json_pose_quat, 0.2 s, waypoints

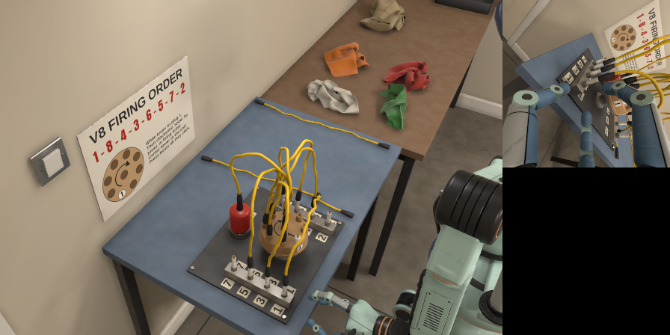R 268 382 907, 95 -2 -31, 14 -86 50, 55, tips 0 -36 146, 31 17 147, -30 18 146. Base. Camera 113 960 1904, 37 -63 -69, -86 -52 1
{"arm": {"position": [0.268, 0.382, 0.907], "rotation": [0.167, 0.783, 0.211, 0.561], "gripper": 0.055, "thumb": [0.000, -0.036, 0.146], "index": [0.031, 0.017, 0.147], "middle": [-0.030, 0.018, 0.146]}, "base": [0.000, 0.000, 0.000]}

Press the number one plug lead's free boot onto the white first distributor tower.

{"arm": {"position": [0.259, 0.372, 0.907], "rotation": [0.127, 0.817, 0.304, 0.474], "thumb": [0.000, -0.037, 0.146], "index": [0.031, 0.018, 0.147], "middle": [-0.030, 0.018, 0.147]}}
